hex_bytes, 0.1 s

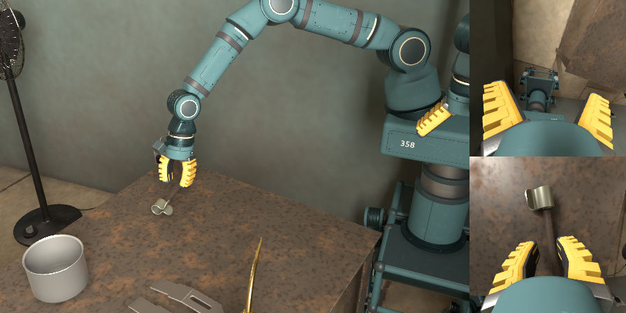R -162 703 1066, -14 96 -24, -92 -5 38, 30. L 402 447 796, 0 100 0, -92 0 39, 87. Camera 750, -1 51 86, 100 2 0

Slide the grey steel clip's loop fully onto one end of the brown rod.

7DC8118688187DF800B43800800800800800800009
